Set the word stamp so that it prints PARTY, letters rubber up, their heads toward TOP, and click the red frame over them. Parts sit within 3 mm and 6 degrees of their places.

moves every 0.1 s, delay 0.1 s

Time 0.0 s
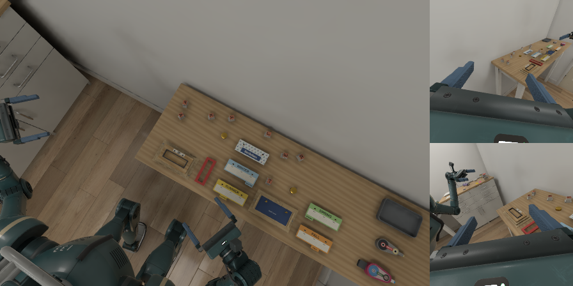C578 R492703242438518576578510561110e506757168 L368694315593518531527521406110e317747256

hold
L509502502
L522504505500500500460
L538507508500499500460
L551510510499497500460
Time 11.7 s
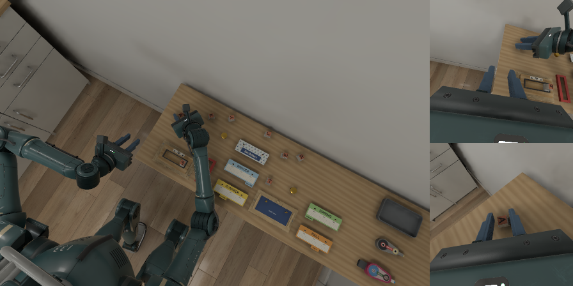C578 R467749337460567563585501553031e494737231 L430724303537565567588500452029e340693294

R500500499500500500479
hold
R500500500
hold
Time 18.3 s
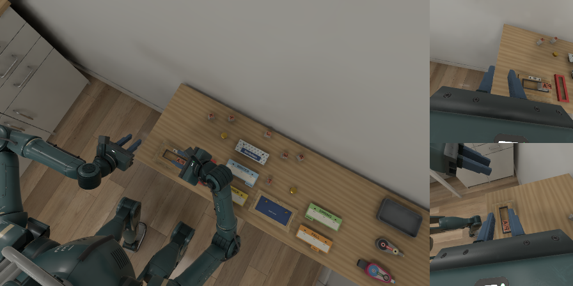C578 R473721286434564538550500587029e515739212 L435724303538565566587500450029e345693295

B506476470
B507471465
R501500499 B509468460
B509465456
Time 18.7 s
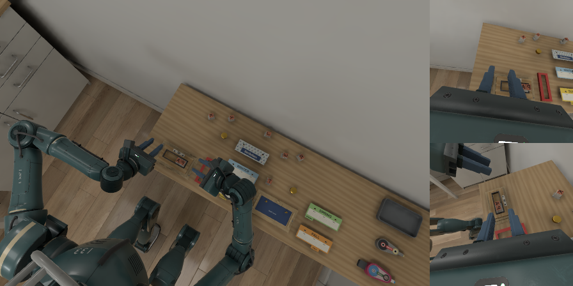C578 R494721277438564544558500581029e529739199 L458725297544565562581500442029e368693299

B509463454
B509463454
B509465456
B509467459
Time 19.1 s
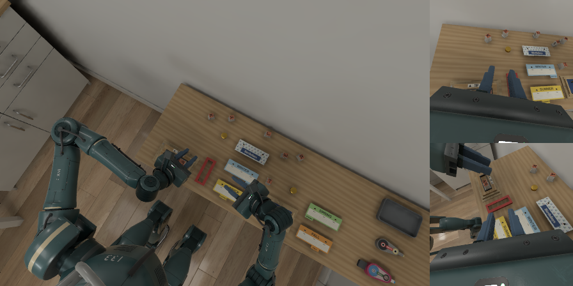C578 R519721263443564551567500574029e542739184 L486725288551565556574500432029e392693300

B508470462
B507474467
B505480474
B504486482
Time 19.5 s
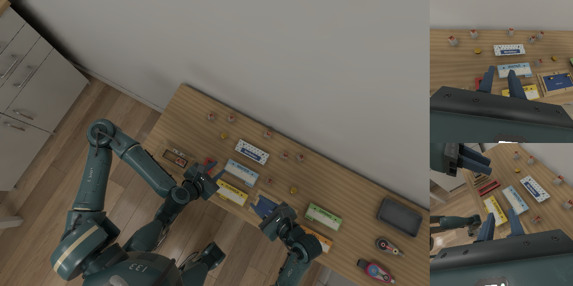C578 R539721249449564557575501566029e554739167 L509725277557565550566500425029e418693299

B502492489
hold
hold
hold
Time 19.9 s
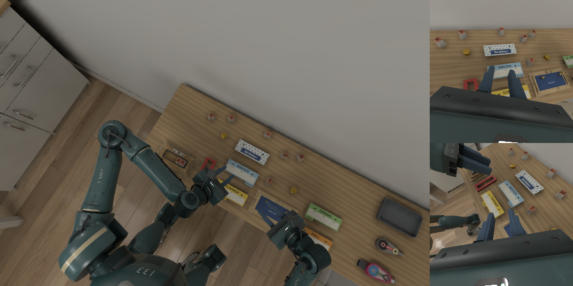C578 R543721245451564559577500564029e557739161 L514724274558565549564500423029e426693298

hold
hold
R509499492 L514501503500501500500
R519498483e512491478 L529502506500502500513
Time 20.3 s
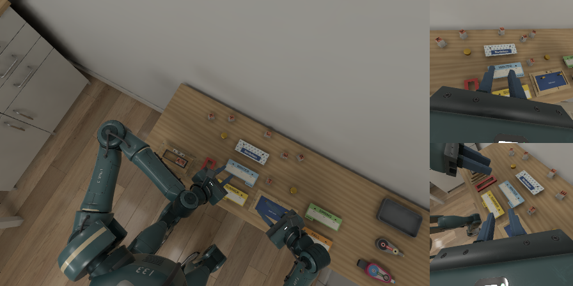C578 R543721245451564558577500564029e557739161 L514724274558565549564500423029e426693298

R530497475e515488470 L544502508500504500500
R535496471e512490471 L553501509501505499500
R534500471e511489469 L558502510501506499500
R528506475e508491470 L559504510500507499500
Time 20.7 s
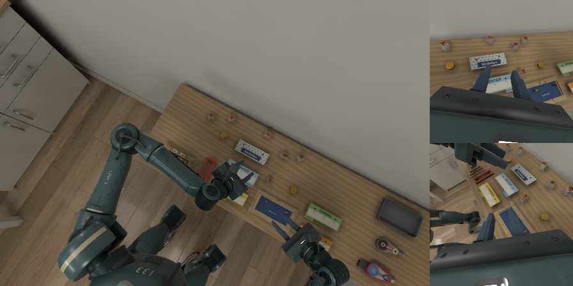C578 R558720232451564559577500564029e564734147 L537726278562564545558500419042e440694295

R518511484e502498479 L558505510500507499500
R510513492 L558507510501507499500
R504510497 L557510510501507499500
L555514511500507499500
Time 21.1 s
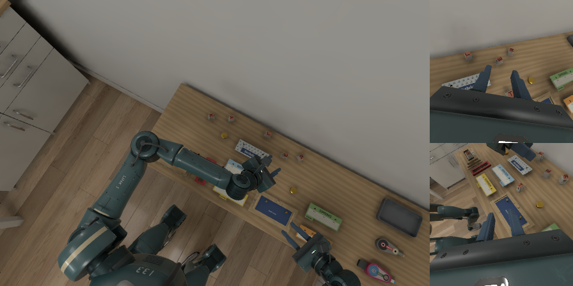C578 R563724228451564559577500564029e564734142 L559728282566564540551501414042e451695290

L549518511500507499500
L540522509500506499500
L528521507
L516517505
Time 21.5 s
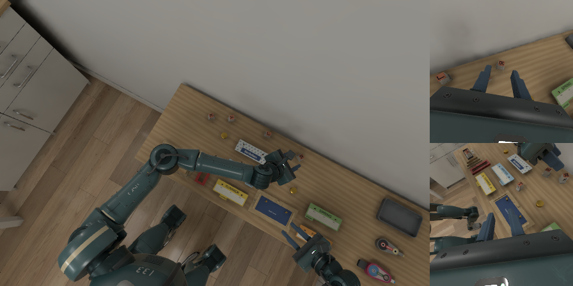C578 R563724228451564559577500564029e564734141 L578736286569564534543500410042e464699281

L507509502
L502503501
hold
hold
hold
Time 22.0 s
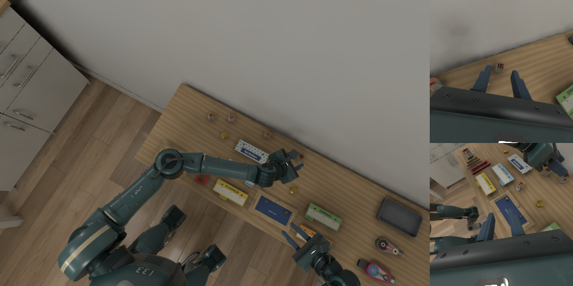C578 R563724228451564559577500564029e564734141 L581739287570563533543500410042e468702277

L506508503501499500489
L512516506501498500500
L515519506500498500500
L513516506
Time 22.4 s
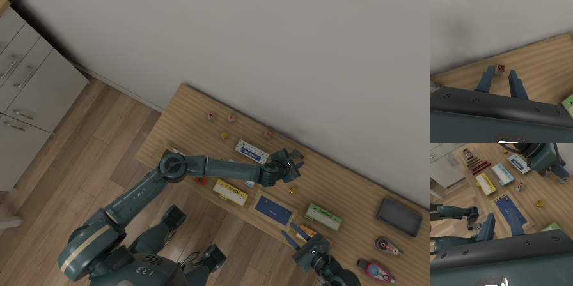C578 R563724228451564559577500564029e564734141 L585744289569563535545501411031e472704273

L510513505
L507510504
L504504502
hold
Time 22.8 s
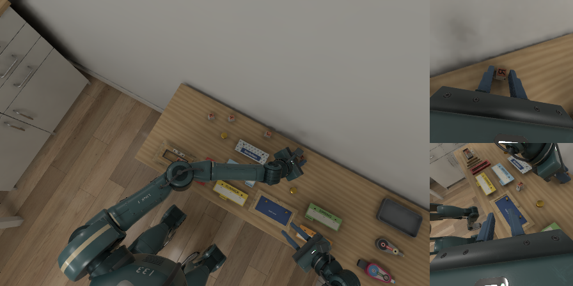C578 R563724228451564559577500564029e564734141 L588749291569563535545500411031e475706269

L500500500
L500500500500500500479
hold
hold
hold
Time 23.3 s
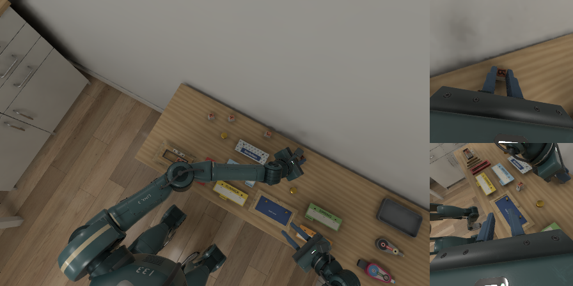C578 R563724228451564559577500564029e564734141 L588749291569563535545500411019e475706268

hold
hold
L500500500500500500492
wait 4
L501488500
L499475500500501500500
L488464500500506500500
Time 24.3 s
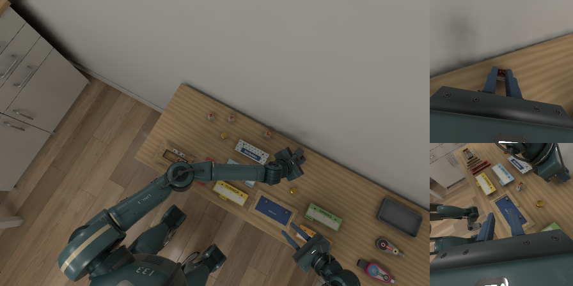C578 R563724228451564559577500564029e564734141 L588747291569563535545500411018e475705268

L473461500500511500500
L458464501500514500500e453484546
L447471500499514500500e443485545
L440478499499514500500
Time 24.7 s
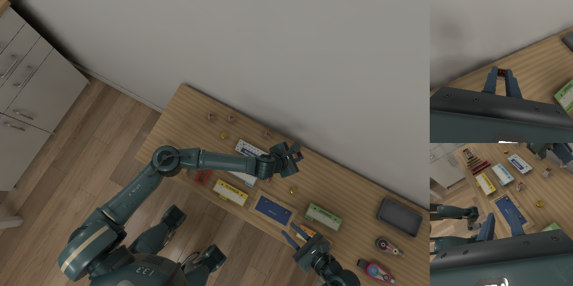C578 R563724228451564559577500564029e564734141 L575730291574563525531501405018e457697286

L438483499499515500500
L438486499499514501500
L437489499500514501500
L437491498500514500500
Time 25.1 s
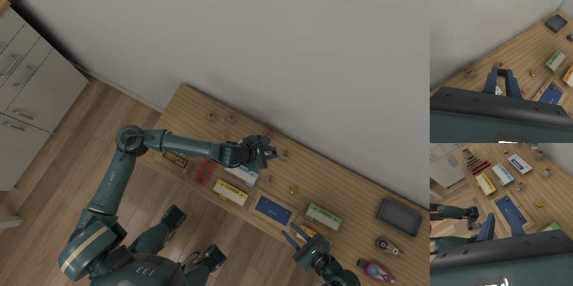C578 R563724228451564559577500564029e564734141 L549723290577563509512500401018e430695297

L435493499499514500500
L435494499499513500500
L434496499500513501500
L435498499500513501500
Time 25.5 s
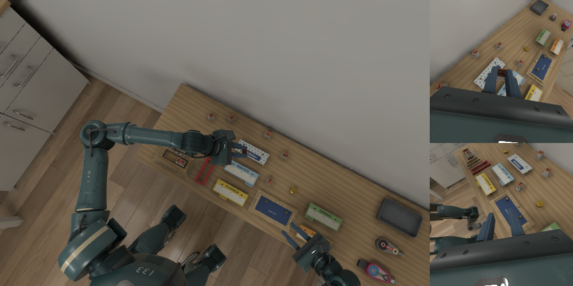C578 R563724228451564559577500564029e564734141 L526720290578563496495500400018e409696298

L434500499499514501500
L434502499499514500500
L434503499500514500500
L435506499500514501500
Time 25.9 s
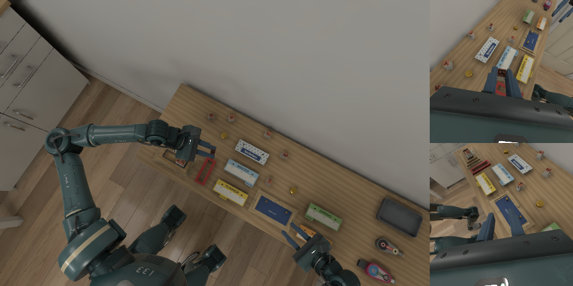C578 R563724228451564559577500564029e564734141 L495720289575563480474500403018e377696289

L436510499499514501500
L441517499499514500500
L450522499500513500500
L469525500500508501500
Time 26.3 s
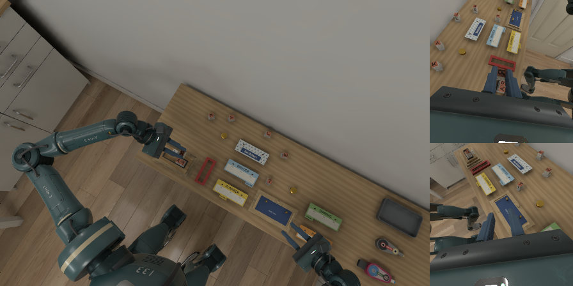C578 R563724228451564559577500564029e564734141 L472724289570563467458499409018e364693279

L487523500
L497515500
hold
hold
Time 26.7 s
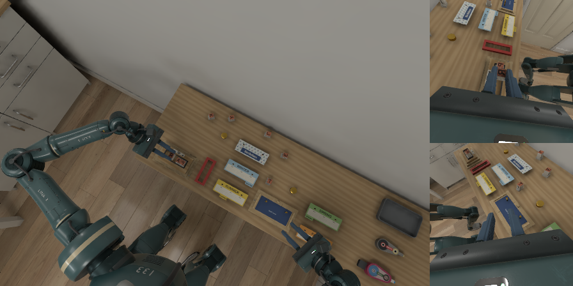C578 R563724228451564559577500564029e564734141 L464732289567564462451499413018e360692276

hold
L499508501
L499517501501501499500
L500520500
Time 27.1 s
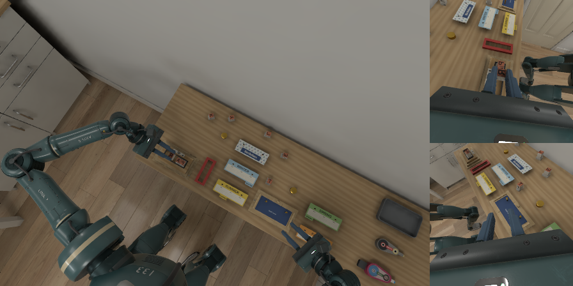C578 R563724228451564559577500564029e564734141 L463735289567564462451499413018e360692276

L502518499500500500500
L502511499
hold
hold
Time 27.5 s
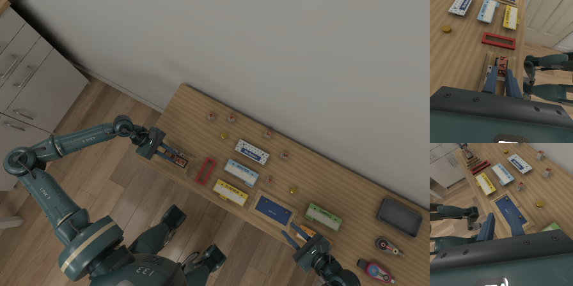C578 R563724228451564559577500564029e564734141 L464741288567563462451499413018e361693277

hold
L500500500
L502501499
L502503499
L501504499
L500504500
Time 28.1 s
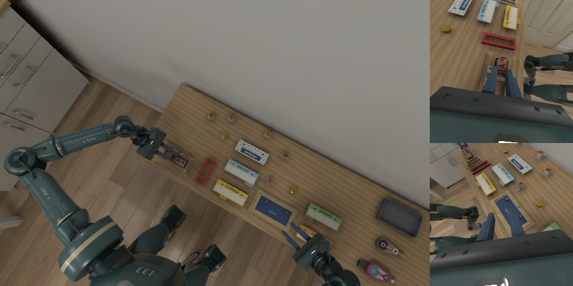C578 R563724228451564559577500564029e564734141 L465741288567563462451500413018e361693277

L500504500
L501505500
L501505499
L501505499
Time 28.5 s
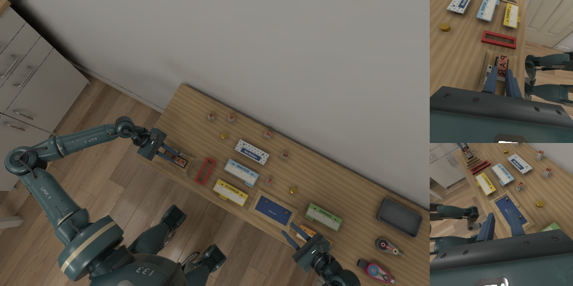C578 R563724228451564559577500564029e564734141 L465744288567563462451500413018e361694277

hold
hold
L500500500500500500511
hold
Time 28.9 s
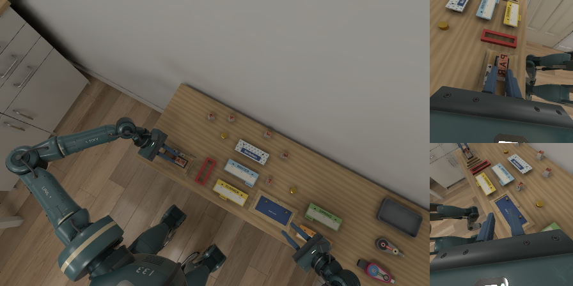C578 R563724228451564559577500564029e564734141 L465744288567563462451500413018e362694277

hold
hold
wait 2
R499502514500496500500 L500486500
R499503529500492500513 L501471502
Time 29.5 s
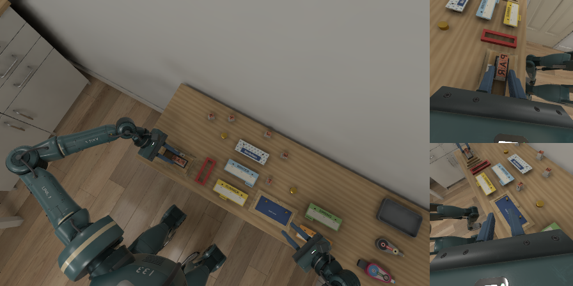C578 R563724228450564559576500564029e564734143 L465744288567563462451499413029e361694277

R500505542500487500500 L503459512
R501507549500483500500 L506453523
R499509551500481499500 L509456535
R499511548500482499500e496466555 L512465543e527503522
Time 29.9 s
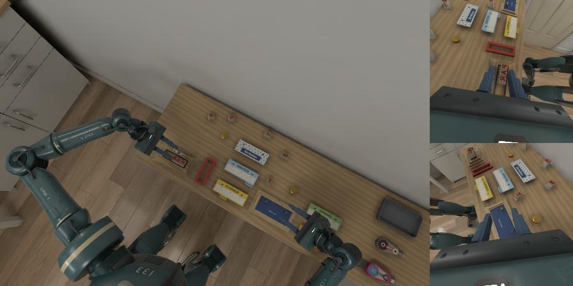C578 R563727246439564547561501579042e564726166 L467726294567564462451500413029e365694280

R498516542500484499500 L513475550
R497520536500485499500 L514483554
R493521527500488499500 L514496555501500501500
R492519516500493499500 L514507554
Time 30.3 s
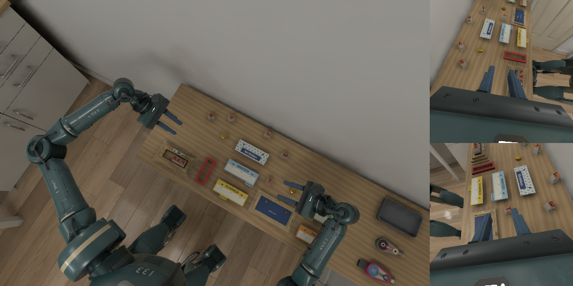C578 R561734263430564531540501592042e559713186 L472717316567564461450499413029e381695291

R495515507 L511516543
L507522525
L502520511
R500500500 L500510504
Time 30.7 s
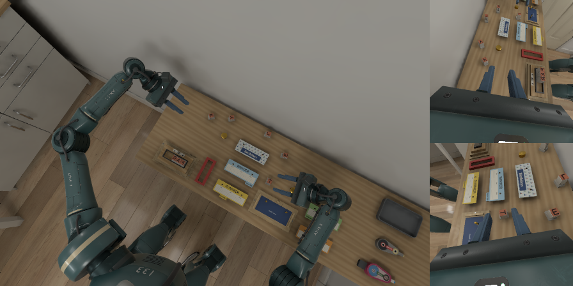C578 R559738266429565528537500593042e557713188 L476722331566564462450500413029e391697295

L500503501
hold
hold
R494508503500500500489
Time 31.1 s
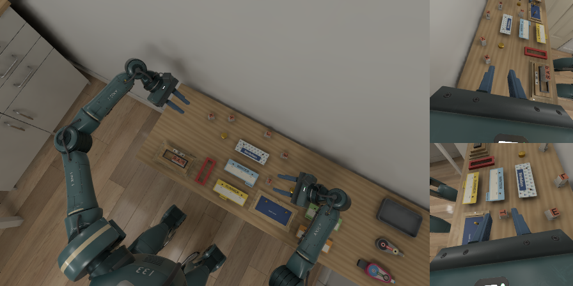C578 R559738266429565528537500593042e557713188 L476725332566565462450500413029e392698295

R488516506
R485520506
R487517505
R490513504
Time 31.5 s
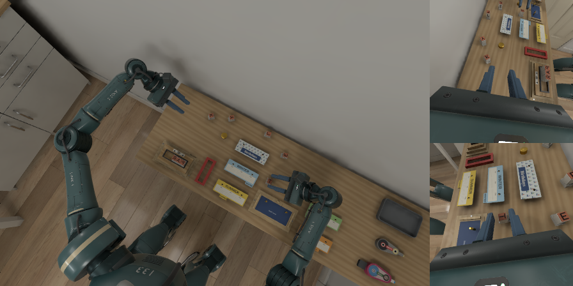C578 R554745268429565528537500593031e555717188 L476725332566565462451500413029e392698295

R492509503
R496505502
hold
hold
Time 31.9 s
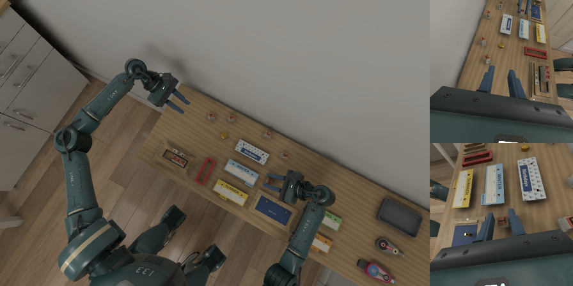C578 R552748269429565528537500593031e554719188 L476725332566565462451500413029e392698295

R500500500500500500479
hold
hold
hold
hold
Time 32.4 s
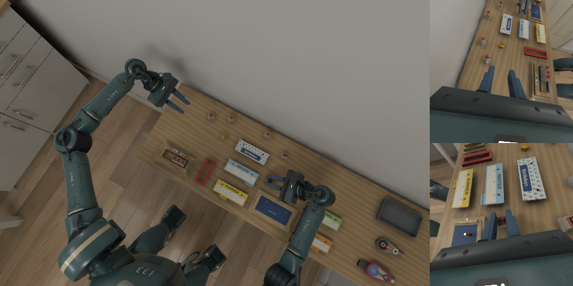C578 R552748269429565528537500593018e554719188 L476725332566565462451500413029e392698295

hold
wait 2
R500488500
R498475501
R489464503500501500500
